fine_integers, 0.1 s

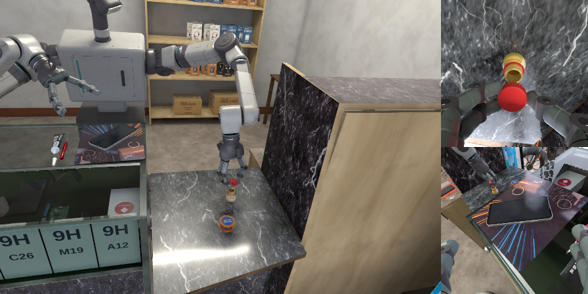R 510 -38 320, 42 68 -60, 79 -60 -13, 126, tips 0 -75 146, 12 74 147, -12 74 147. L 690 470 86, 29 9 -95, -31 95 0, 25, tips 0 21 145, 12 -21 146, -12 -21 146. Camera 1473 184 721, -82 24 -51, 22 97 9
50962,-3784,31988,-22161,-10138,-10149,12610,0,-7488,14559,1151,7362,14675,-1152,7362,14675,69008,46998,8614,-4496,28038,684,2480,0,2064,14488,1152,-2147,14623,-1151,-2104,14642

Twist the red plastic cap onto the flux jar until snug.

50943,-3824,31993,-22148,-10135,-10166,12610,0,-7487,14560,1152,7360,14675,-1151,7360,14675,69207,47389,8613,-4855,27907,721,1026,0,1701,14386,1151,-1950,14557,-1152,-1817,14577
